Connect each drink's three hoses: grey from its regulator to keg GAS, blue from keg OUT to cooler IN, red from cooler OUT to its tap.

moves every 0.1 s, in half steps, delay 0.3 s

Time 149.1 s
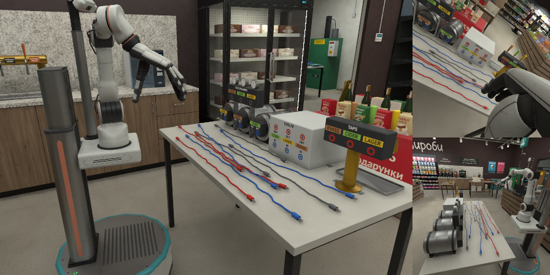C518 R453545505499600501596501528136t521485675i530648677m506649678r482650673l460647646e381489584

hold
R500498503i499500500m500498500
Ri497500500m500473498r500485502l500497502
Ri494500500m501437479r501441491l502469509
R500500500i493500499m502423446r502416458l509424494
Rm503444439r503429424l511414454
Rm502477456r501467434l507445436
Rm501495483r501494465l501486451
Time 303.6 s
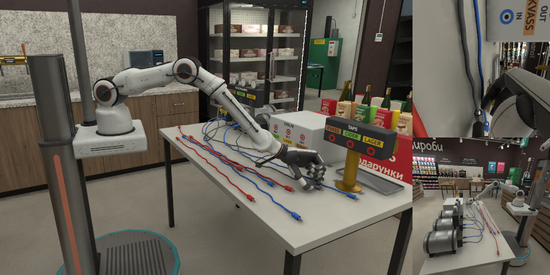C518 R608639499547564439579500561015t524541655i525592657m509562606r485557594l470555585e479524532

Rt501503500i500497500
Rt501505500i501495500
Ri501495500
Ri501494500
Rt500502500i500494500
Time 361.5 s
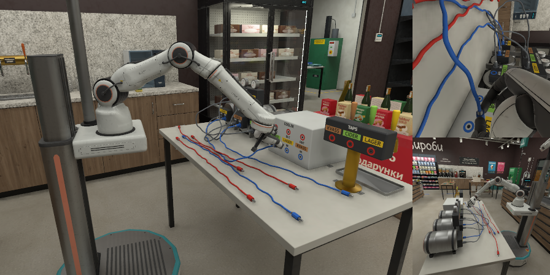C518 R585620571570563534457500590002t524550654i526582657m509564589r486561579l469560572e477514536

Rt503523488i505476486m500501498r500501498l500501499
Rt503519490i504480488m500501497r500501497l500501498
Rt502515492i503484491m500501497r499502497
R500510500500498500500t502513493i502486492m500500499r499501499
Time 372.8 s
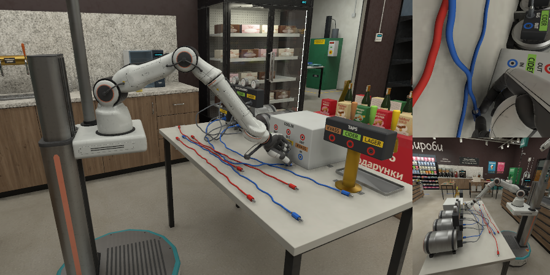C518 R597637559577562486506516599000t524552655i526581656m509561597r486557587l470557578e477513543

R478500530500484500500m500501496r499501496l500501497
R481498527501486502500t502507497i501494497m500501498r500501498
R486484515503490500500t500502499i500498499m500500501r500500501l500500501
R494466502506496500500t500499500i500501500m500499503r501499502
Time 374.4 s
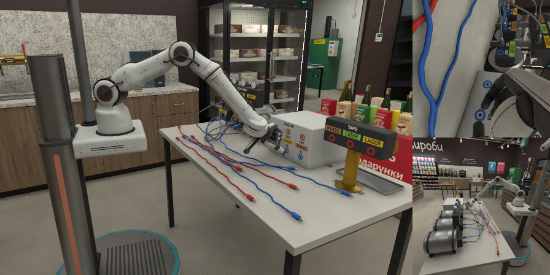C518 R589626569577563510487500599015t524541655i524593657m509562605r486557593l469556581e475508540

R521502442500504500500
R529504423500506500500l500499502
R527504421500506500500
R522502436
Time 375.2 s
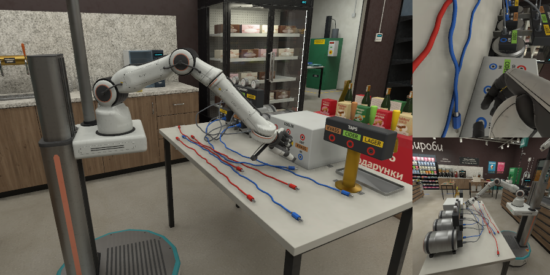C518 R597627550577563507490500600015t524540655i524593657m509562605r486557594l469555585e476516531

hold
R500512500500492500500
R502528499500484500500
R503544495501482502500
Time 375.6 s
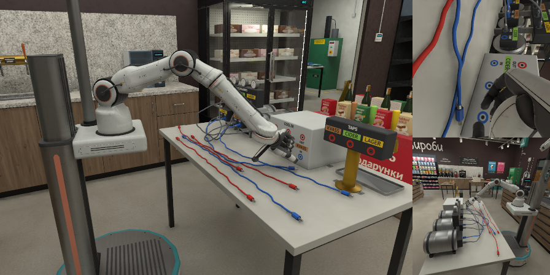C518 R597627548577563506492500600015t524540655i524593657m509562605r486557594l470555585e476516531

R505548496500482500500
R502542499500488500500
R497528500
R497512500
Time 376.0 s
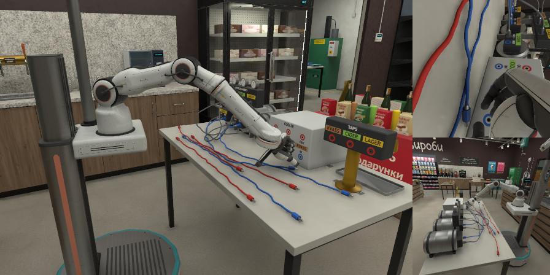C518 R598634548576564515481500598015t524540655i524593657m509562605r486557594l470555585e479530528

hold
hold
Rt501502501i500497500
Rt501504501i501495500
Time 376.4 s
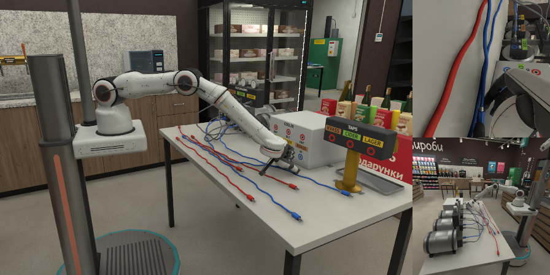C518 R598640548575564517478500597015t524541654i524593657m509562605r486557594l470555585e480534527

hold
Rt501504500i501495500
Ri500495500
Ri500495500
Rt501498500i501495500
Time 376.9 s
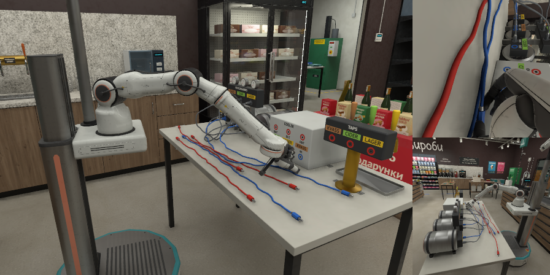C518 R599640548575564517478500597010t524544655i525589657m509562605r486557594l470555585e480534527

Rt501504498i501495497m500500499r500500499l500500499
Rt502516493i503485492m500500496r500500496l500501497
Rt504527486i505477485m500499495l501500496
Rt505527486i505477486m500500495r500500496l501501496
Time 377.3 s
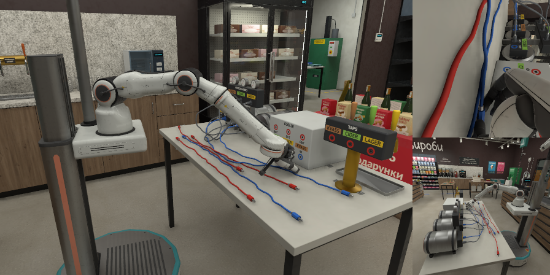C518 R598639548575564517478500597008t524544655i525585657m509562605r486557594l470555585e480534528

Rt505528486i505476487m500500495r500500496l501501496
Rt505528485m500500496r500500496
Rt505528485i505476486m500500496r500501496l501501497
Rt505529484m500500496r500501496l500501497
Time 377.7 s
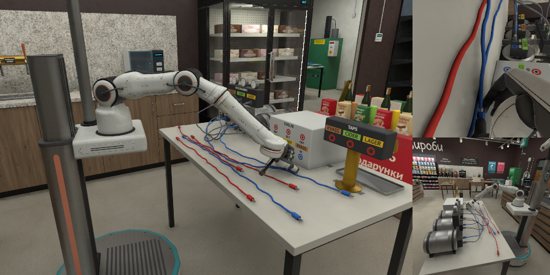C518 R599640548575564517478500597001t524548653i526581654m509561600r486557590l470556581e480534528

R498498501
R497480503500498500500m500500496r500501496l500501497
R494458505500494500500
R480442523500488497500t505526485i505478487m500501497r499501497l500501497
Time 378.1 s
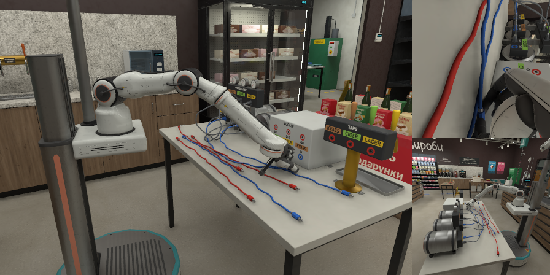C518 R598640548575564517478500598001t523549654i526581655m509562594r486557584l470558576e480534528

R460442542500484497500t505523487i504481489m500502498r499502498
R450448559500480497500t504520489i503483491m500502498l500501498
R447452564502478496500t504523487i504481489r500502499
R452458567503478497500t505526485i505478487r500502499
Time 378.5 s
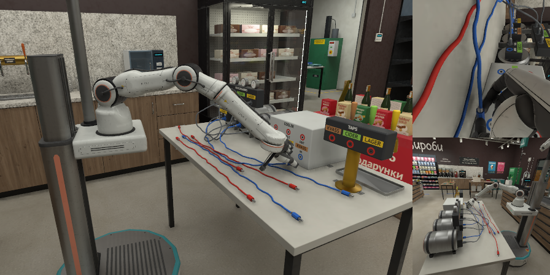C518 R597632550575563521473500596001t523549655i526581655m509562591r486558581l469559573e479528528

R464464565502478499500t505529483i505476486
R492482549502484499500
R518500530502490499500
R516506513i505476485l500500501
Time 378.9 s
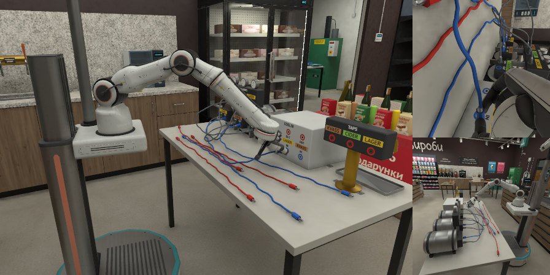C518 R585621565573560533458501591002t524549655i526581655m509564589r486561579l469560572e476513534

hold
Rt505527484i504478487
R497498500t505523486i504481489m500501498r499501498l500500499
Rt504519489i502485492m500501497r499501497l500501497
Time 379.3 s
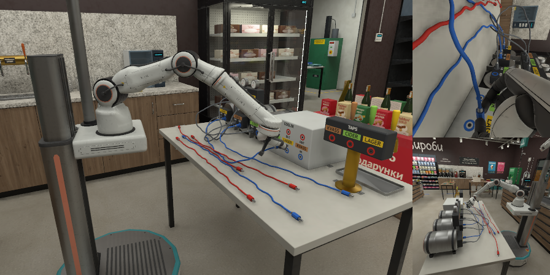C518 R587621571570560538452500588002t523549655i526581655m509564589r486561579l469560572e478517535

Rt504515492i502489495l500501498
Rt504513493i502491496r500501499l501500500
Rt503513493m500500501r500500501
hold
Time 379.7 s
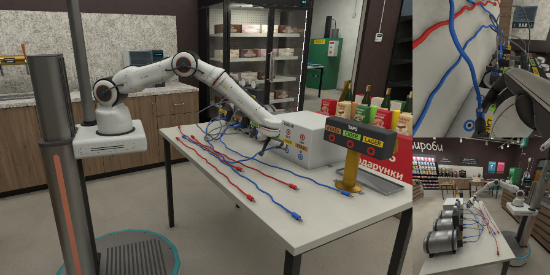C518 R587621571571560538452500588003t524549655i526581655m509565587r485562577l468561570e478518535

Rm500499502r500500501l501499501
hold
hold
hold
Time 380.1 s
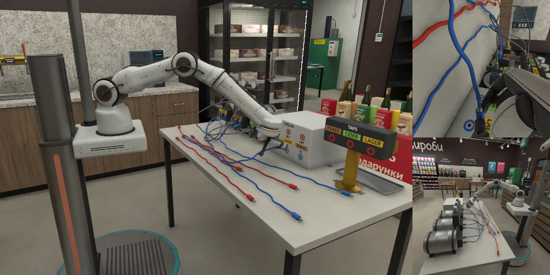C518 R587621571571560538452500588003t524549654i526581656m509565587r486562578l468560571e478518535

R509520508500504503500
R521538516498506504500
R527540522498506504500t503515492i501489495m500500501l501500501
R526524518t504518490i502487493
R516512510t504521488i503484492
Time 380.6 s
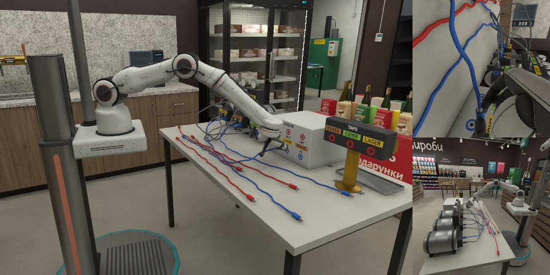C518 R590625573570561536454500589002t524549654i526581656m509564588r486562579l468560571e480522536

R505502503499502498500t505524486i504481490
Ri504482490
Rt504520489i503486493m500501498r500501498l500501499
Rt503515492i502490496
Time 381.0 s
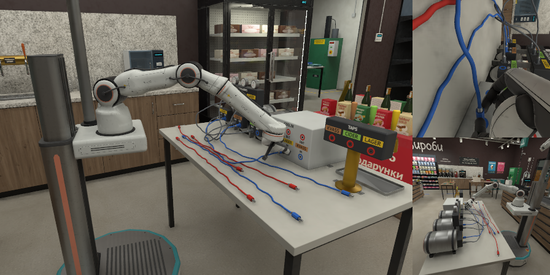C518 R594629575570562535456500590002t524549654i526581655m509564589r486562579l469560572e481528538

Rt503514493i501491497r500500499
Rm500500501l501499501
R500498503
R504498505
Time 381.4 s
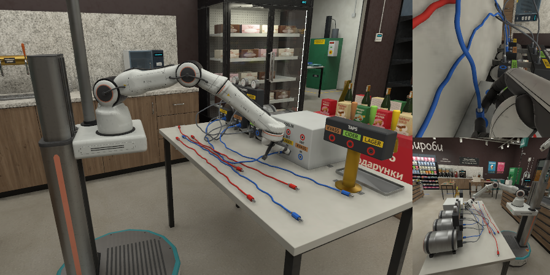C518 R594629575571562534456500590003t524549654i526581656m509565587r486562578l468561571e481527538

R505498506
R505498503502500499500m500499500r500500501
R505498503
R504498502
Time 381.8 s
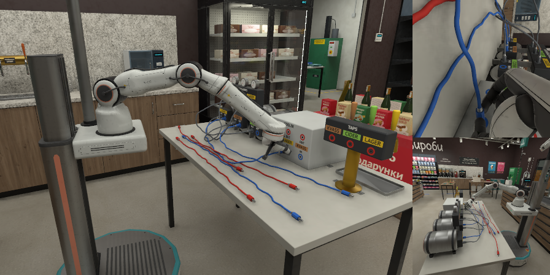C518 R595629576571562534456500590003t524549655i526581656m509565588r486562578l468560571e481528538

R503496503
Rt502512494i502490495
hold
hold
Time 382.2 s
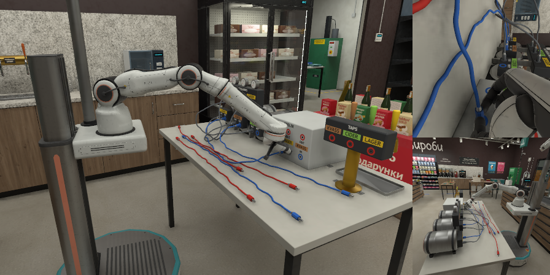C518 R596629577571561535456500590002t525550654i526582657m509564588r486562579l469560572e482530538

hold
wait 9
R500498500
R503496500
R508496503
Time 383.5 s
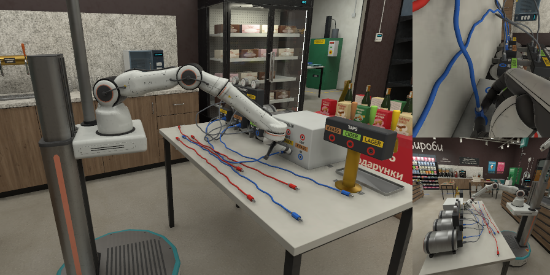C518 R596629577571561535456500590002t526550654i526582657m509564588r486562579l469560572e482530538

R515496508t501514493i502486493m500500501
R518498511t501517491i503483490
R518498511t501520490i504482490
R510500505t502518490i503485492
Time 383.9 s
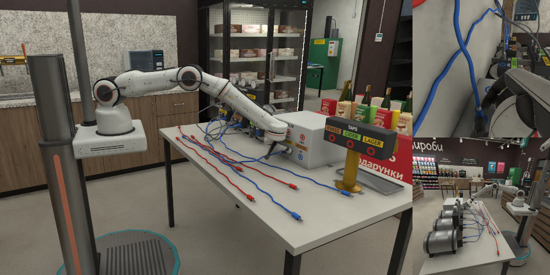C518 R597629577571562535456500590001t526550653i526582656m509564588r486562579l469560572e482531539

R507500502498500501500t502514494i503485491r499500500
Rt502507497i502491495m500500503r499499502l501499502
Rt500495502i499504501m500499506r500497508l501497508
Rt499486505i497513504m500496512r500495510l501495509
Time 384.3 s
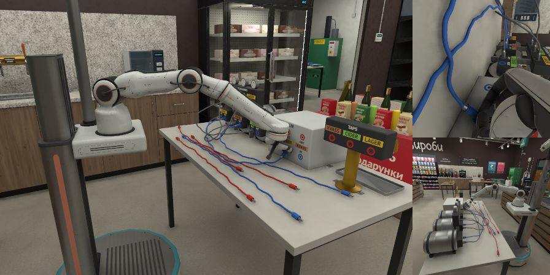C518 R599628578571560536455500589000t525559649i527575652m509564589r486562579l469559571e482534539

R504502505t499486505i497513504m499499512r500497512l500498511
Rt499488504i498510503m499500509r500499509l500500508
Rt499492503m500500503r500501507l500501507
Rm500500502r500501505l500501505
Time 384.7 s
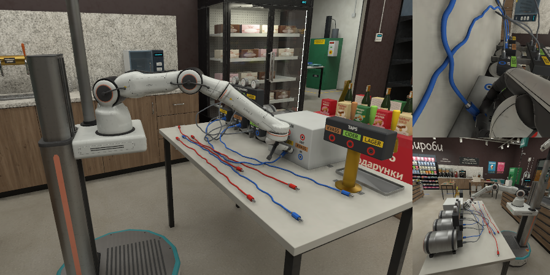C518 R599629577572560536455499589002t525550652i525585655m509561601r486557589l470554580e482534538

R502498506t499495503i500501501
R487500500495502504500t498496502r500500501
R467504492495502507500t498502501i500498500r500500498l500501500
R453506485495502507500t500507500i501495500r500500497l500500498
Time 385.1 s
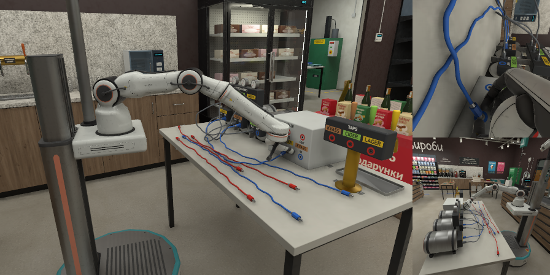C518 R599629577572560536455499589009t525545654i525589656m509561605r486557597l470555587e482534538

R452506481t501507499
R470504489t501505499i501495500
Ri500495500r500500499l500500499
Ri500495500
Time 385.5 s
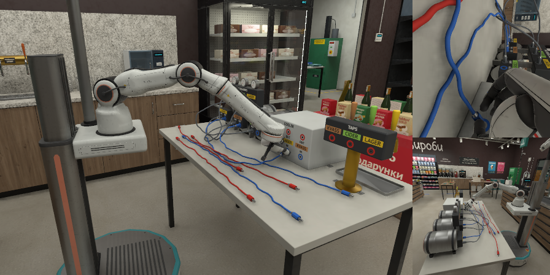C518 R591631575571562534457500590004t524548655i526586657m509561605r486557595l470556586e481525537

Rt500502500i500495500
R497496500t500503500i501494499
R499494498t500504500i501494499
R500494500t500504500
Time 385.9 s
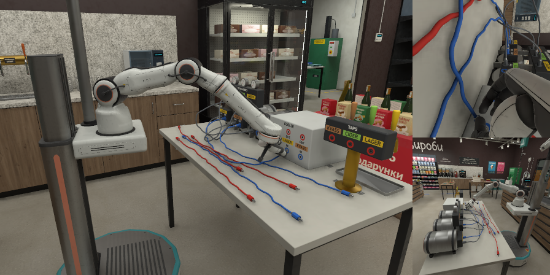C518 R590631574570563534456500590000t525551654i526580657m509561605r486557594l470556585e480524537

R498494501t500504500i500497500
R504494505t500504500
R510496505t500504500
R512498505t500501499i500498499
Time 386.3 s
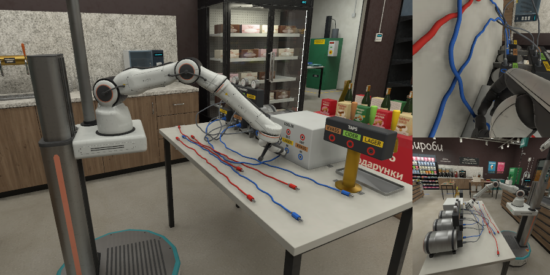C518 R590630574570563534456500590000t525555655i527575657m509561605r486557594l470556585e480524537

R512498505t500503498i501495498m500500498r500500497l500500498
R514496507t500503498m500500497l500500497
R511500506r500500497
R512498505m500500498l501500498
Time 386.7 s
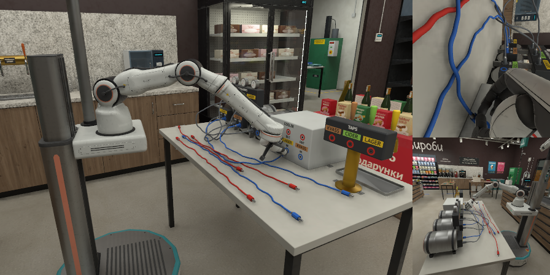C518 R592630575570563534456500590000t525557655i527575657m509561605r486557594l470556585e481526538

R512498505m500500498r500501498
R508498506
R502500506
R500500506
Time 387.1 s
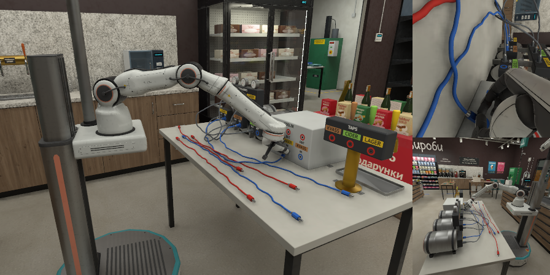C518 R595630576570563534456500590000t525557654i527574657m509562601r486557590l470556581e482529539

hold
R492502499i500496498
R485502495t500504499i500495498
R481502490i501495497
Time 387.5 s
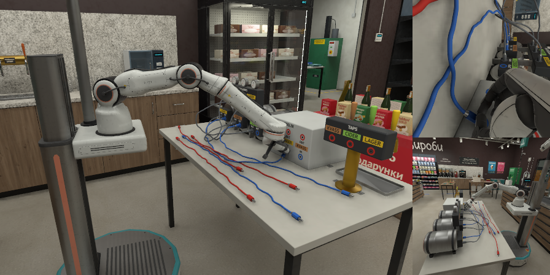C518 R595630577570563534457500590000t525557654i527574657m509562600r486558589l470556581e482529539

R482498489t501505498i501494497l500500499
R486498493t501506497m500500499r500500499
Rt501507497i501493496l500501499
Rt501503499i501497499m500500496r500500496l501501497
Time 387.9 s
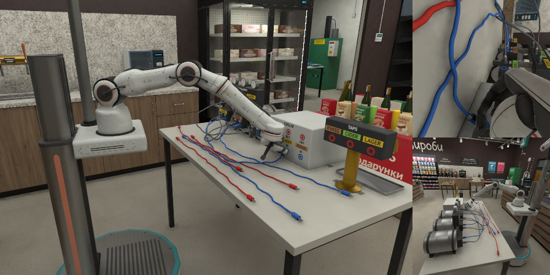C518 R592630575570563534457500590000t524557654i527573657m509561600r486558589l470556581e481526538

Rt500501499i500499499m500500496l501501497
R500496500t500500499
R500492500t500498499i500503499m500500501r500500501l500500501
R500490500t500498500i500504500m500500506r499500504l500499502
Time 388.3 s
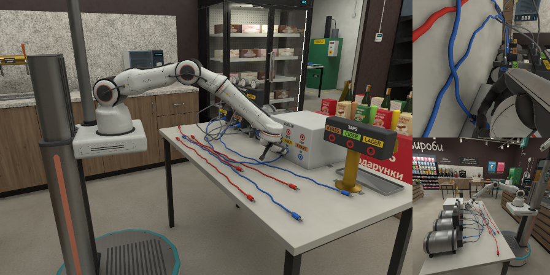C518 R591630575570563534456500590000t524557654i527574657m509562597r486558586l470557578e481525538

R502490499t500493501i499511501m500500507r499500505l500499502
R505492496t500487501i498515500m499500507r499501505l500499502
Rt500486501i498515500m500500503r500500503l500500502
Rt500491500m500500502r500500503l500500502
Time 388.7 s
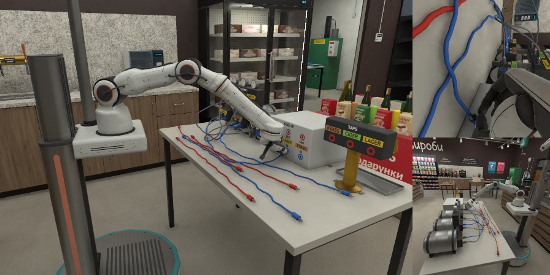C518 R592629575570563534456500590000t524554654i526579657m509561601r486558589l470556579e480525538

Rl501500502
Rr500499502l501500502
Rt500499500l501500502
R497498500499500496500l500500502
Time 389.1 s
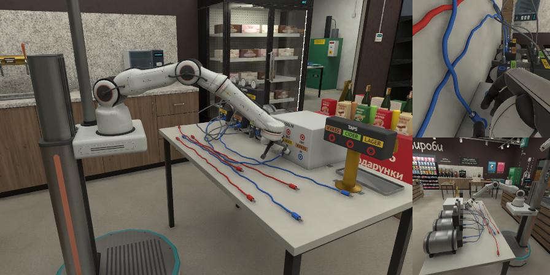C518 R592629575570563534456500590016t524540654i525594657m509561605r486558593l469556582e481525538

R497498500498500491500
R497498500497500487500
R497498503497500487500
R496500501498500489500
R497498500498498489500
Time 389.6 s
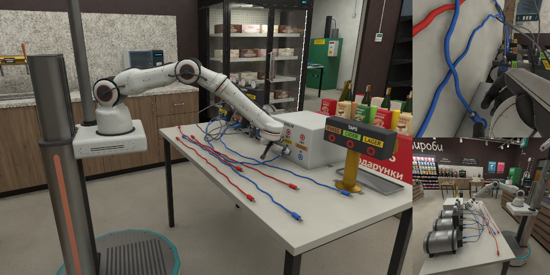C518 R592628574572561533456502590017t524539654i525594657m509561605r486557594l469556584e480524538

R497500500497498487500
R497500503497500487500
R496500501498500489500
R497498500498500489500
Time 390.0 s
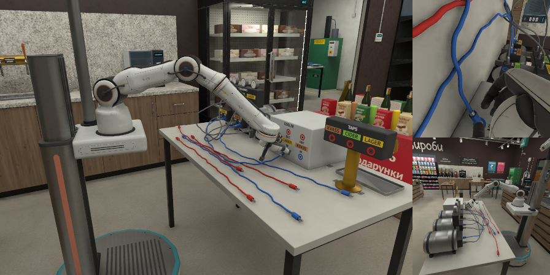C518 R592628575578554533456509589017t524539654i525594657m509561605r486557594l469556584e480521538

R497500500498498489500
R497500503497498487500
R496500501497500487500
R497498500498500489500
